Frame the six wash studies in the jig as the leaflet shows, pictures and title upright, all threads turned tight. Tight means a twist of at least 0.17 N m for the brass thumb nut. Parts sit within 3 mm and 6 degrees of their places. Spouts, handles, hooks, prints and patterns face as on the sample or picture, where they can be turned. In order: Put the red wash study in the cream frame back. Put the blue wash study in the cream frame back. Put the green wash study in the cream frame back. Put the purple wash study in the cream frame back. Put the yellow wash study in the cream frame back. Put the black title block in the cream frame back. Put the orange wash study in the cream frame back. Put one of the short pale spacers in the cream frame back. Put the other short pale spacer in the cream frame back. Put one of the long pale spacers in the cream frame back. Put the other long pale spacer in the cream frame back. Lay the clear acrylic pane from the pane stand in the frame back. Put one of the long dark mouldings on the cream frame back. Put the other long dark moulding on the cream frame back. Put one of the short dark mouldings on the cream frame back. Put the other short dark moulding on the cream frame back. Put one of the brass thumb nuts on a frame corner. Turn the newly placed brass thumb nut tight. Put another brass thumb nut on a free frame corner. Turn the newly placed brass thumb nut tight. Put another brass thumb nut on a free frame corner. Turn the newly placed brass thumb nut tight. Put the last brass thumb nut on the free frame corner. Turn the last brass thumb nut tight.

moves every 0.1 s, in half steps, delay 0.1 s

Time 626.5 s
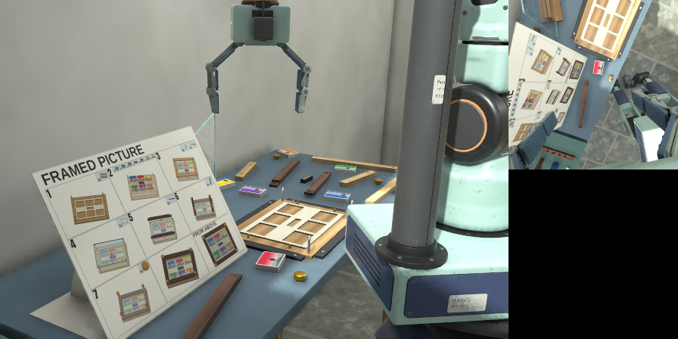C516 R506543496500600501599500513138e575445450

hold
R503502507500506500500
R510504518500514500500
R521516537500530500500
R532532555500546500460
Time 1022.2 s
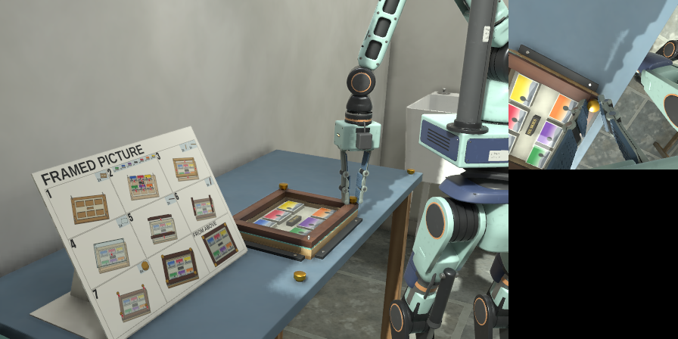C516 R565609576499600500597501525025e598458573

hold
hold
R500502500500500500480
hold
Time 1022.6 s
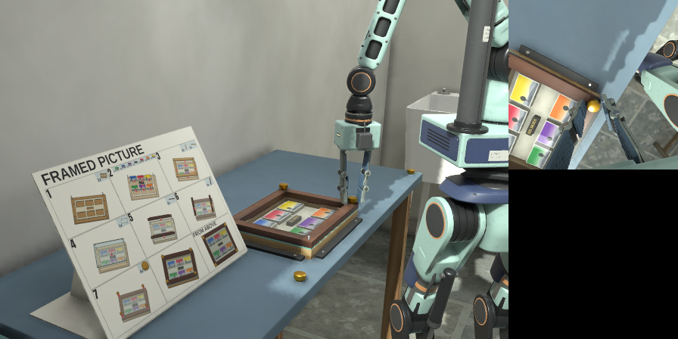C516 R565609576499600501597501525026e598458573

hold
hold
hold
hold
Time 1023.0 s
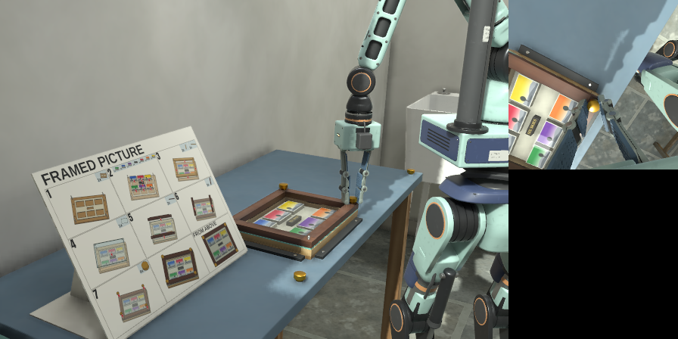C516 R565609576499600501597501524022e598458573

hold
hold
R500500500500500500510
hold
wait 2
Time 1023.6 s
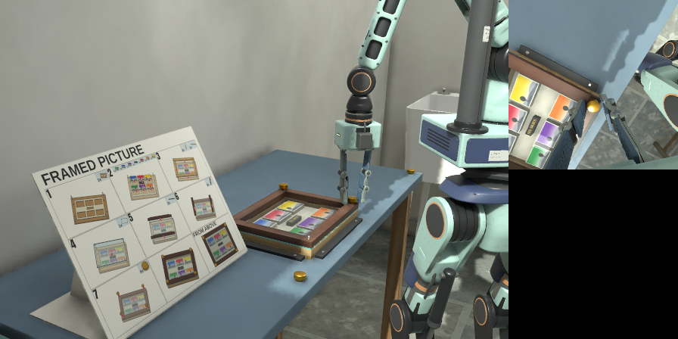C516 R565609576499600501597501524032e599458573

R498502500500498500479
hold
hold
hold
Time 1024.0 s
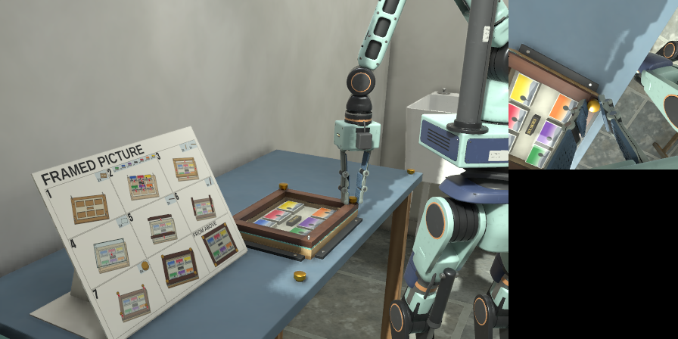C516 R565609576499600500597501525023e598458573

hold
hold
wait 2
R500500500500500500510
R500500500500500500509
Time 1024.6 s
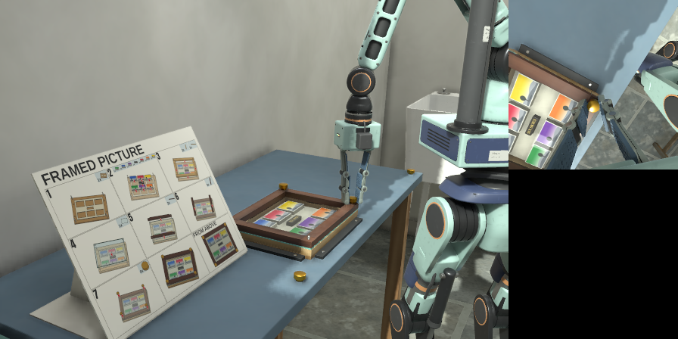C516 R565609576499600501597501525022e598458573

hold
hold
R500502500500500500490
R500502500500500500490
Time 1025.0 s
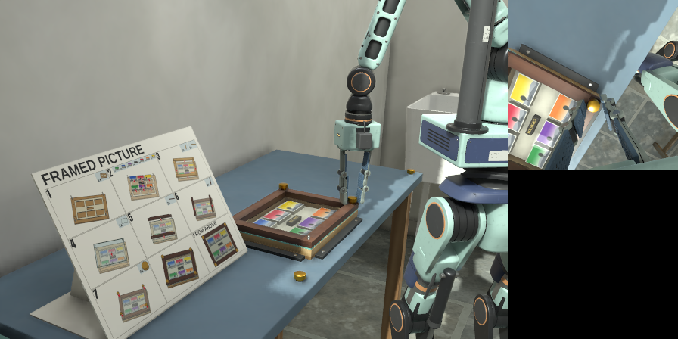C516 R564609576499600501597501525030e598458573

R500500500500500500486
hold
hold
hold
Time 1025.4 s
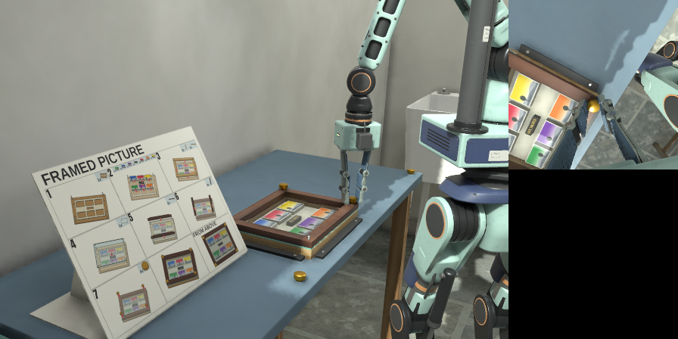C516 R565609576499600500597501525023e598458573

hold
hold
R500500500500500500510
R500500500500500500509
hold
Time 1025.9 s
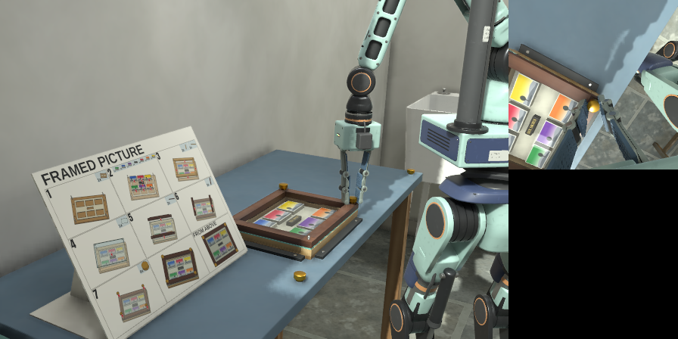C516 R564609576499600500597501525029e598458573

hold
R500502500500500500480
hold
hold
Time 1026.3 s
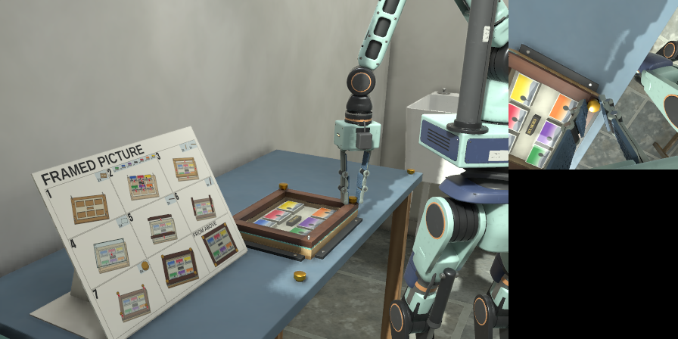C516 R565609576499600500597501525023e598458573

hold
hold
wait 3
R500500500500500500510
R500500500500500500509
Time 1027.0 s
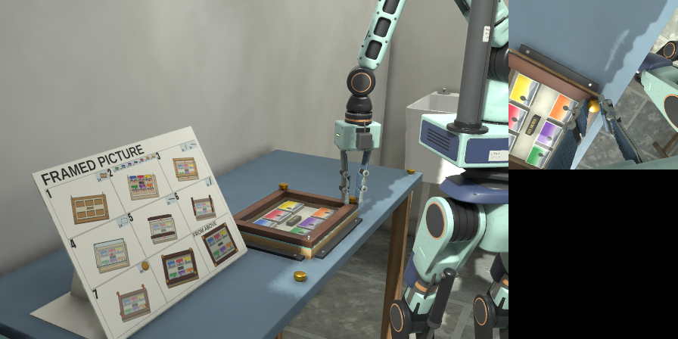C516 R565609576499600500597501525022e598458573

hold
hold
R500502500500500500480
hold
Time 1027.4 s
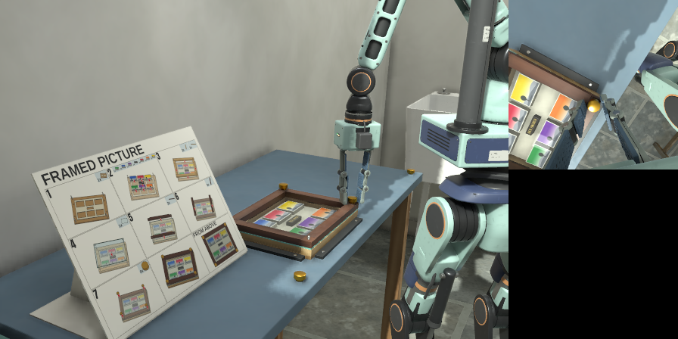C516 R564609576499600500597501525030e598458573

hold
hold
hold
hold
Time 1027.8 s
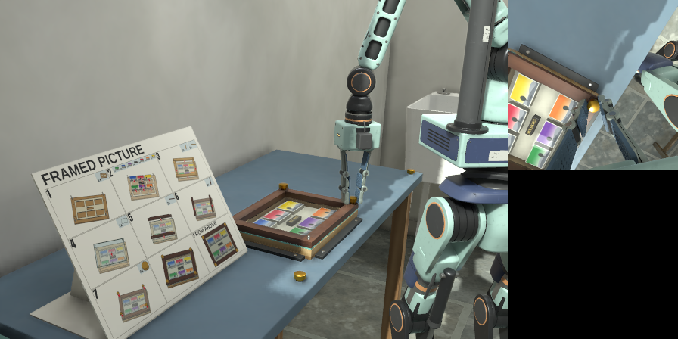C516 R565609576499600500597501525022e598458573

hold
hold
R500500500500500500510
R500500500500500500509
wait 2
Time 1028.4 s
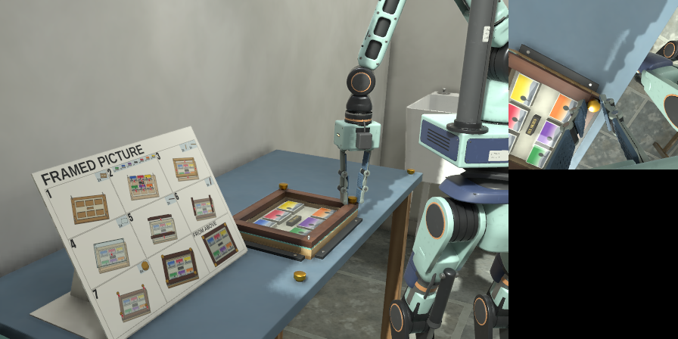C516 R564609576499600500597501525032e598458573

R500502500500500500480
hold
hold
hold
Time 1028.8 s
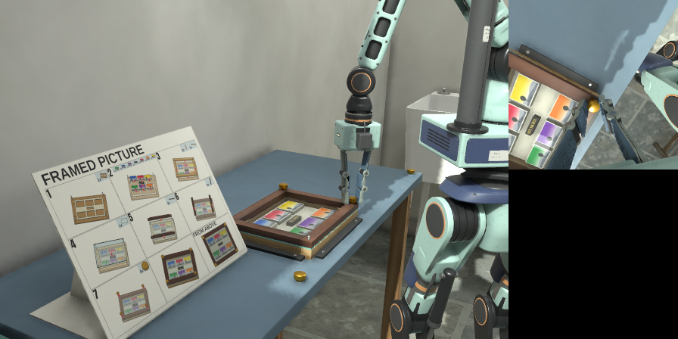C516 R565609576499600500597501525023e598458573

hold
hold
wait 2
R500500500500500500510
R500500498500500500509
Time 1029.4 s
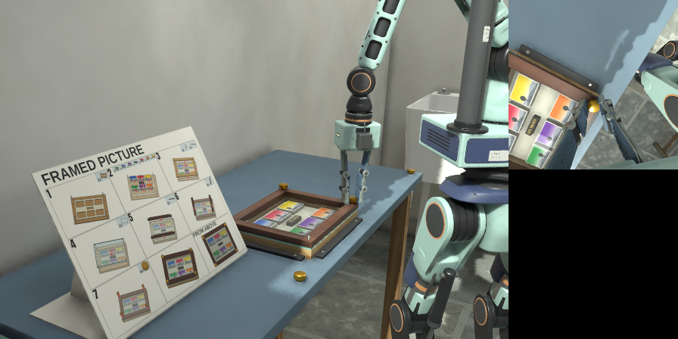C516 R565609576499600500597501525023e598458573

hold
hold
R500502500500500500479
hold
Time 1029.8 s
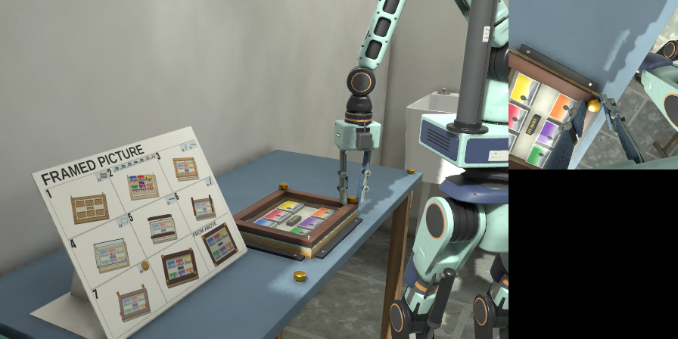C516 R564609576499600501597501525032e599458573

hold
hold
hold
hold
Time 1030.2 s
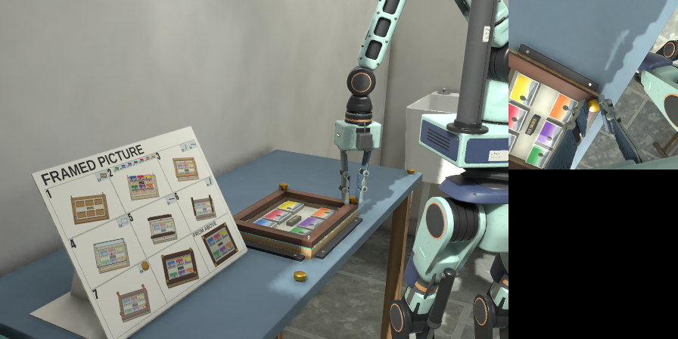C516 R565609576499600500597501525022e598458573

hold
hold
R500500500500500500510
R500500500500500500509
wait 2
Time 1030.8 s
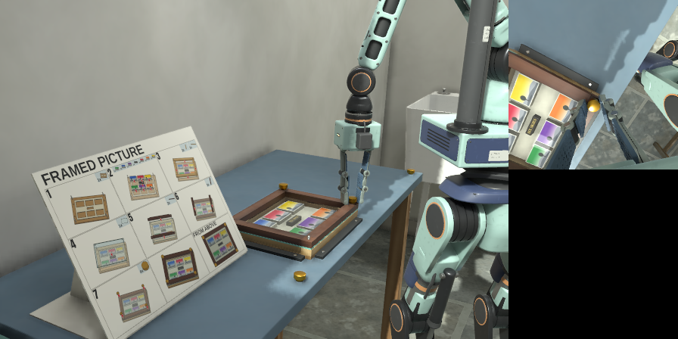C516 R564609576499600500597501525032e599458573

R500502500500500500480
hold
hold
hold
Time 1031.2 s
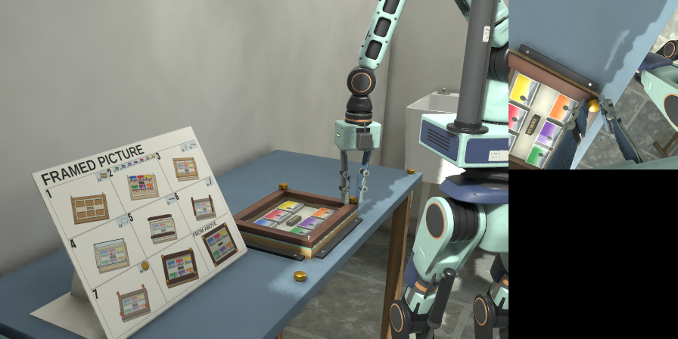C516 R565609576499600500597501525023e598458573

hold
hold
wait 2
R500500500500500500510
R500500500500500500509
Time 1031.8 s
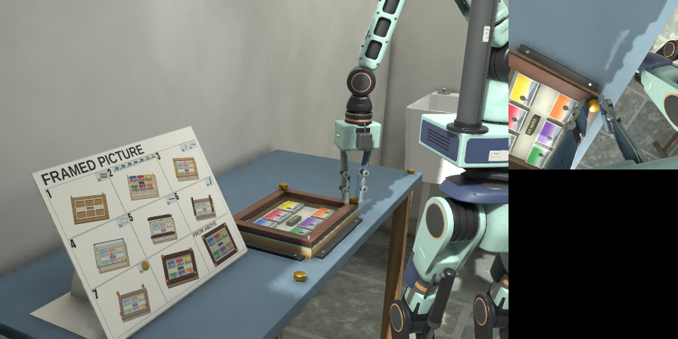C516 R565609576499600500597501525023e598458573

hold
hold
R500502500500500500480
hold
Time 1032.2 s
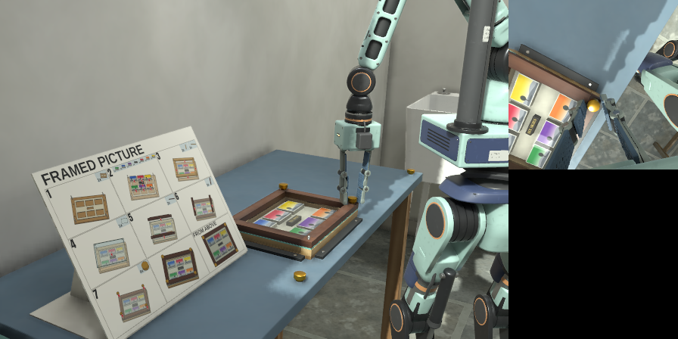C516 R565609576499600500597501525026e598458573

hold
hold
hold
hold
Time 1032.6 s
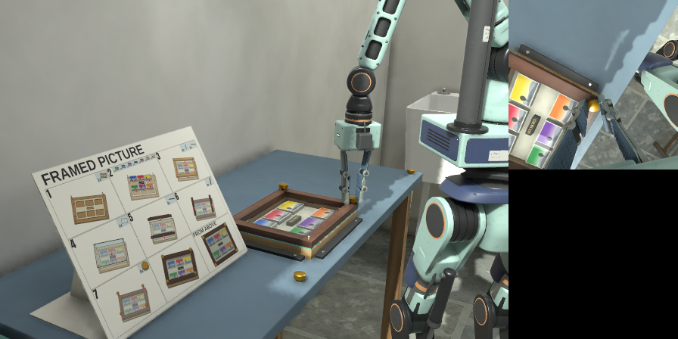C516 R565609576499600500597501525022e598458573

hold
hold
R500500500500500500510
R500500500500500500509
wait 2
R500502500500500500480
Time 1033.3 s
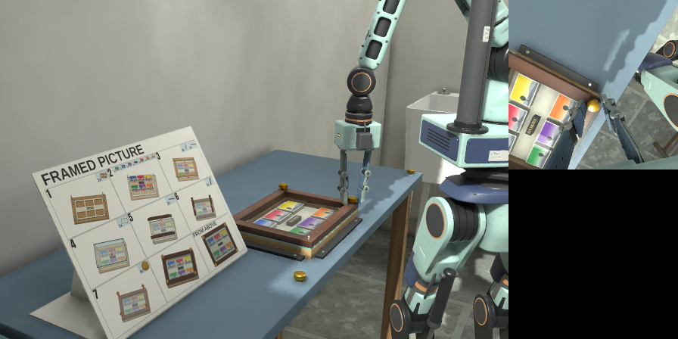C516 R565609576499600500597501525032e599458573

hold
hold
hold
hold
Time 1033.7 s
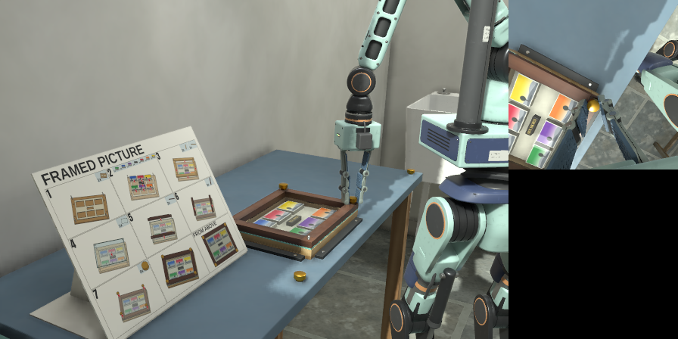C516 R565609576499600501597501525023e598458573

hold
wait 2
R500500500500500500510
R500500500500500500509
hold
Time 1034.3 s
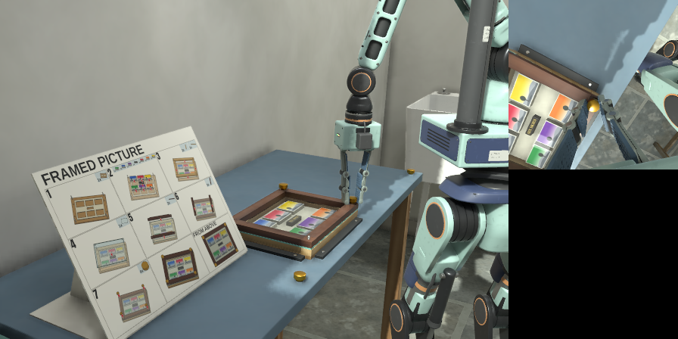C516 R565609576499600501597500525028e599458573

hold
R498502500500500500480
hold
hold
